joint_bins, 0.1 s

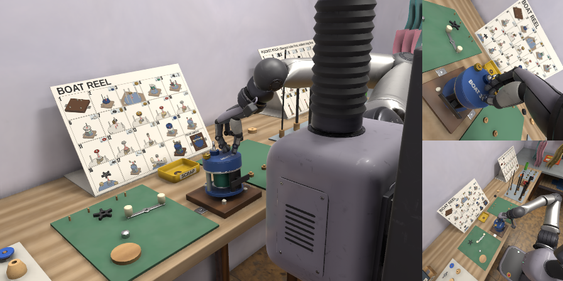R joints 153 77 47 142 -97 -68 54, 387 -155 116, 0 0 -100, 98 20 0, 8, tips 13 28 105, 20 48 105, 5 48 105, -8 34 55. Torso joints 598. Base. Camera -158 409 429, 69 -64 -35, -69 -72 -5

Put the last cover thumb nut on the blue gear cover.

128 128 130 128 129 127 128 21 128 128 128 128 128 128 128 128 128 128 128 128 128 128 128 128
